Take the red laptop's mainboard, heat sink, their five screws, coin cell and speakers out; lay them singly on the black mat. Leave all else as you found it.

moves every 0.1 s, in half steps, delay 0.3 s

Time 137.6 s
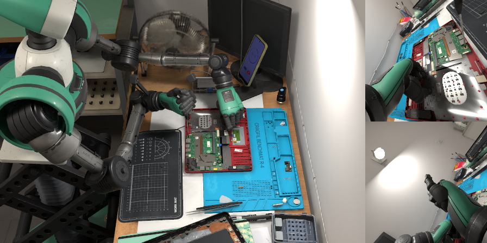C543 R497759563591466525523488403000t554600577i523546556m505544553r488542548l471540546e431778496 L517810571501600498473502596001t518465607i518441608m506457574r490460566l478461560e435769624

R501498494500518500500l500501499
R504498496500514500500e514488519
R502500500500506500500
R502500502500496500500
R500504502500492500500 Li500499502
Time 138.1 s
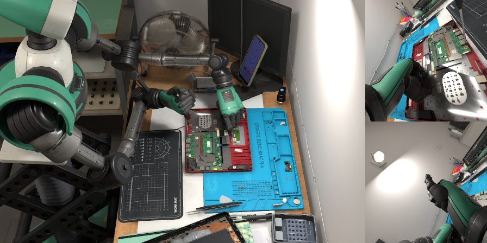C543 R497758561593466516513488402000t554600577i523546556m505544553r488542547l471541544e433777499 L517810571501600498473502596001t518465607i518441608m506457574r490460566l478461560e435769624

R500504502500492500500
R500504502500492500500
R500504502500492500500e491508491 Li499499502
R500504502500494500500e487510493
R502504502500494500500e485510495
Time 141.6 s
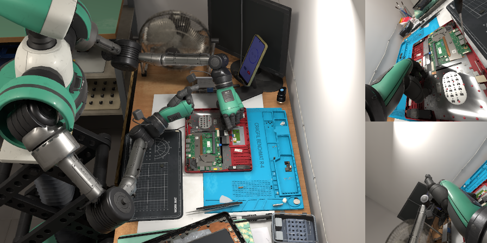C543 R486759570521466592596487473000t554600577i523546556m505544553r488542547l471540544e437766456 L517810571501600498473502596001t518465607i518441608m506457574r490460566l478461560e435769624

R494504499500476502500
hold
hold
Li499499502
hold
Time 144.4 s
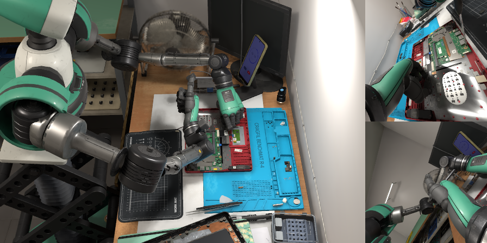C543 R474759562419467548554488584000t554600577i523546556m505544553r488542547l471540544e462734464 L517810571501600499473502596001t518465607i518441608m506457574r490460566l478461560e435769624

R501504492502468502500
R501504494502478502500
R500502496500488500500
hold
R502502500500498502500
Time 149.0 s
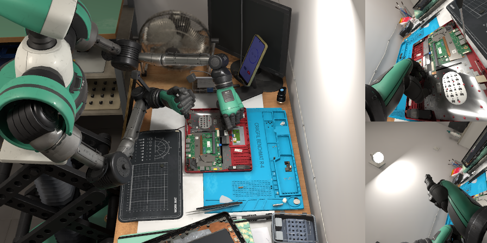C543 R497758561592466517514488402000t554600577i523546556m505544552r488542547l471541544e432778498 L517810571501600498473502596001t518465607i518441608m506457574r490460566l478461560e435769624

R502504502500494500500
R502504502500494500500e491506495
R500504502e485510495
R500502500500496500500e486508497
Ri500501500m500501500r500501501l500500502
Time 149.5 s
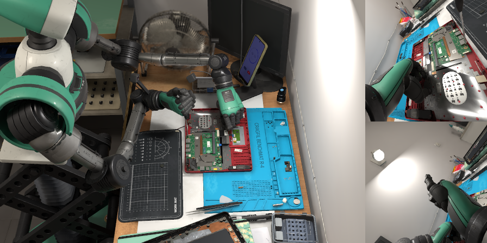C543 R497759562591465522519488403000t554600577i523546556m505544552r488542547l471541544e431778497 L517810571501600498473502596001t518465607i518441608m506457574r490460566l478461560e435769624

Ri500501499
hold
Ri500502499m500502499r499501498l499501499
Ri500501500m500501500r500501501l500500501
R502502500i500501499r500501501
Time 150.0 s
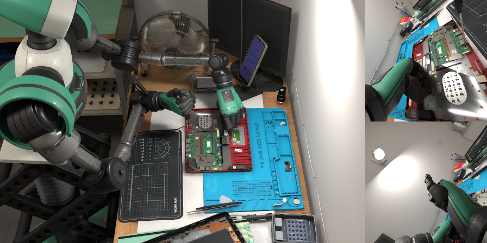C543 R497759562591466524522488403000t554600577i523546557m505544553r488542548l472540545e429779496 L517810571501600498473502596001t518465607i518441608m506457574r490460566l478461560e435769624

R504502500
R504504502500496500500m500502499r500501499l500501500
R502504504500490498500i500502498m500503499r499502497l499502496 Li499499502
R499502506500480498500
R497504508502468498500
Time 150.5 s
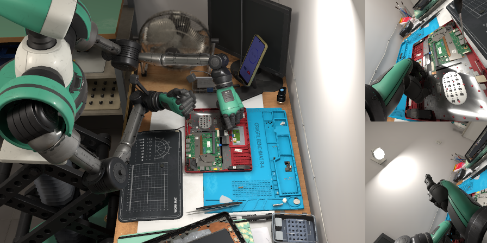C543 R497759562591466525522488403000t554600577i523546556m505544553r488542548l472540546e429779496 L517810571501600498473502596001t518465607i518441608m506457574r490460566l478461560e435769624

R495504509502462500500
R493504509500460500500
R493504509500458498500
R491504509502458498500
R491504507502458498500 Li500499501
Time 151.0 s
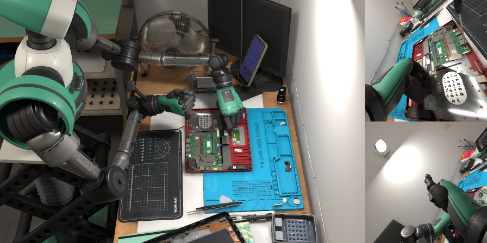C543 R496759565581466547546488412000t554600577i523546556m506544553r487542546l471540544e430780485 L517810571501600498473502596001t518465607i518441608m506457574r490460566l478461560e435769624

R491504507500458500500
R491504507500458500500
R490504505502458500500
R488504505502458498500 L498514500i500498501
R488504503502458498500
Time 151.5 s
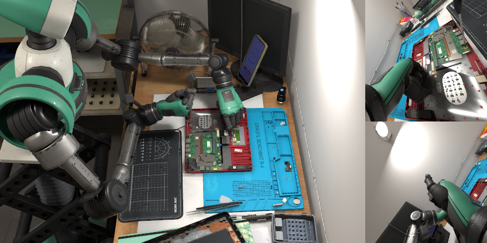C543 R492759568560467573574488434000t554600577i523546556m506544553r487542546l471540544e432776470 L517810571501600498473502596001t518465607i518441608m506457574r490460566l478461560e435769624

R488504503500458500500 L498512500i499498501
R488504501500458500500
R488504501502458500500
R488504501502458500500
R488504499500458500500
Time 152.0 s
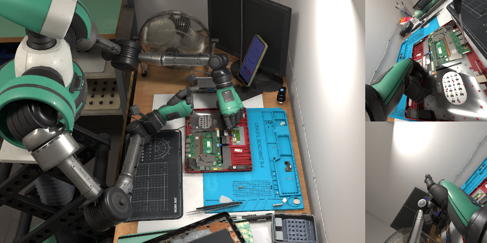C543 R488759570530466589593488464000t554600577i523546556m506544553r487542546l471540544e435769458 L517810571501600498473502596001t518465607i518441608m506457574r490460566l478461560e435769624

R490506499500458500500
R490504497500460502500
R490504497500460502500
R490506497502458502500
R489506495502458500500
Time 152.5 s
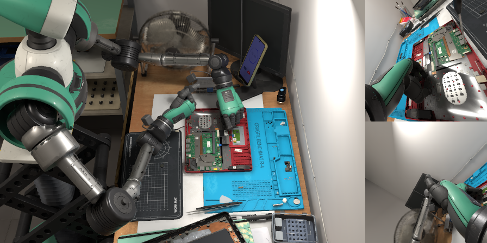C543 R484759570498466594599488498000t554600577i523546556m506544553r487542546l471540544e440760450 L517810571501600498473502596001t518465607i518441608m506457574r490460566l478461560e435769624

R491506495500458502500
R491504493500458502500
R491504493500458502500
R491504493500458502500
R493504493500458502500
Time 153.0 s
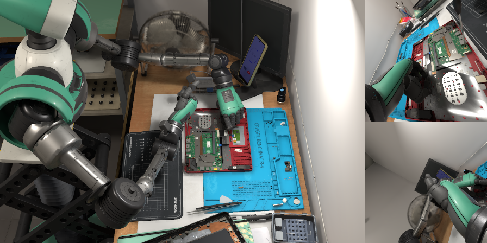C543 R480759569465466588594488533000t554600577i523546556m506544553r487542546l471540544e448748448 L517810571501600498473502596001t518465607i518441608m506457574r490460566l478461560e435769624

R493506491500458502500
R493504491500458502500
R493504491500458502500
R495504490502458502500
R495504490502458502500
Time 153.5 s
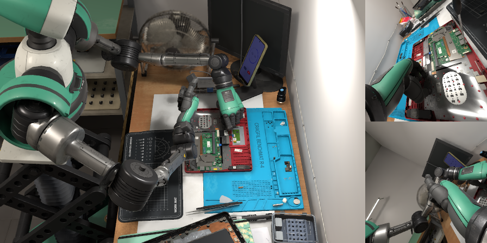C543 R477759566440466572579489560000t554600577i523546556m506544553r487542546l471540544e455740452 L517810571501600499473502596001t518465607i518441608m506457574r490460566l478461560e435769624

R497504488500458502500
R497504488500458500500
R497504488500458502500
R497504488500458502500
R499504490500462502500 Li499499502
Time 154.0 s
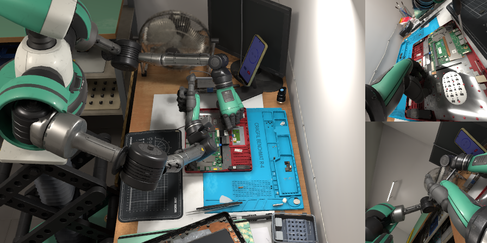C543 R474759562417467544550489586000t554600577i523546556m506544553r487542546l471540544e462734465 L517810571501600499473502596001t518465607i518441608m506457574r490460566l478461560e435769624

R501504492500468502500
R501504494500478502500
hold
hold
hold
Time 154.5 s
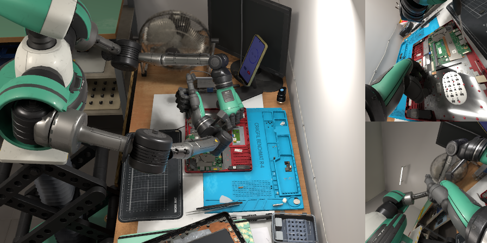C543 R473759559408467520525489596000t554600577i523546556m506544553r487542546l471540544e465734474 L517810571501600498473502596001t518465607i518442608m506457574r490460566l478461560e435769624

R502494500
R500488502 Li499498501
R500488504502508502500
R501494508502520502500i500502499m500502499
R503498510500538500500
R506500516500554500500
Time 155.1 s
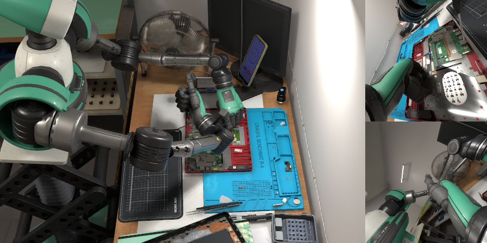C543 R473757559408466518523489597000t554600577i523546556m506544553r487542546l471540544e465734475 L517810571501600498473502596001t518465607i518442608m506457574r490460566l478461560e435769624

R508500519500574500500i500501500m500501500r500501502l500500502
R512500523500586500500e450530406
R516498522500594500500e437554416
R518498520500594502500l500501501e423582435
R520500516498590502500i500502499m500503499r500502498l500501499e413606458
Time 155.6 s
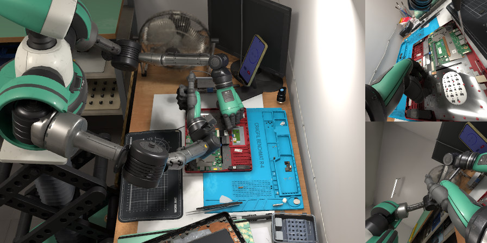C543 R475757563420466550556488582000t554600577i523546556m506544552r487542547l471540544e461735461 L517810571501600498473502596001t518465607i518441608m506457574r490460566l478461560e435769624

R521498512498586500500l500502497e408616489
R523500508500584500500e409616517
R525498506502586502500e418608546 Li499498502
R528500501502590502500e431598571
R532502497500594502500e439588597
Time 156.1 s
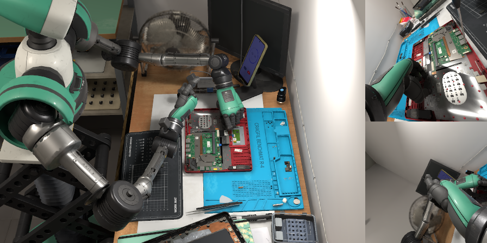C543 R481756570478466591597487518000t554600577i523546556m506544553r487542547l471540545e443755448 L517810571501600498473502596001t518465607i518441608m506457574r490460566l478461560e435769624

R531504493500598504500e447576618
R529502489500598504500
R525502485500598502500
R524502480502596502500
R518502480502590502500e501498635
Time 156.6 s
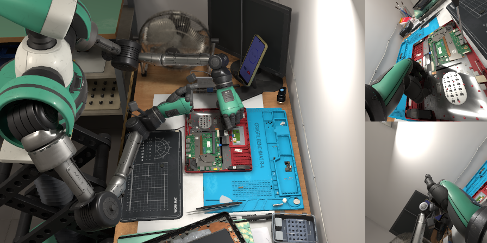C543 R491757569554465576578488439000t554600577i523546556m506544553r487542547l471540544e424781472 L517810571501600498473502596001t518465607i518441608m506457574r490460566l478461560e435769624

R512502481502578502500e535476607
R509500485500560502500e550466575
R507500487500544502500e541468550
Re531478527
R500502500502504500500
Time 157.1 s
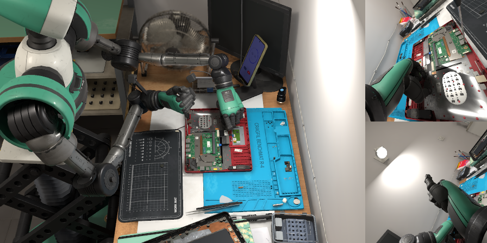C543 R497757562592465520516488402000t554600577i523546556m506544553r487542547l471540544e426780501 L517810571501600498473502596001t518465607i518441608m506457574r490460566l478461560e435769624

R500504504502490500500r500502499e515496484
R500504504500486500500m500502499
R500502504500488500500e514498479
R500502502
hold
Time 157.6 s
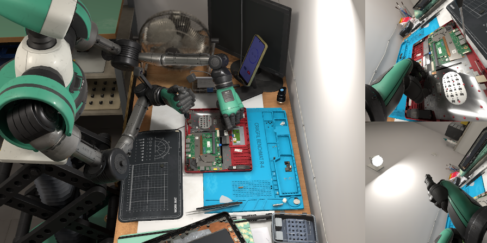C543 R497757561593465509506488401000t554600577i523546556m506544553r487542547l471540544e430777503 L517810571501600498473502596001t518465607i518441608m506457574r490460566l478461560e435769624

hold
R502504500498496500500
R502506500498494500500e509496487
R502508500500492500500e511496487
R502504502500492500500
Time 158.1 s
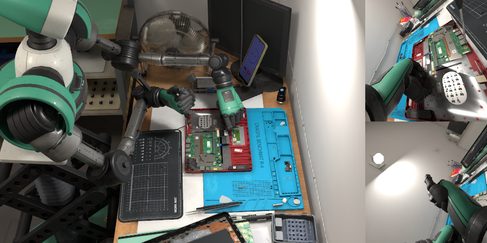C543 R497757561593465514511488401000t554600577i523546556m506544553r488542546l471540544e432777500 L517810571501600498473502596001t518465607i518441608m506457574r490460566l478461560e435769624

R500504502500494500500
R500504502500496500500
R500504502500496502500
R502502502500494502500e489506495
hold
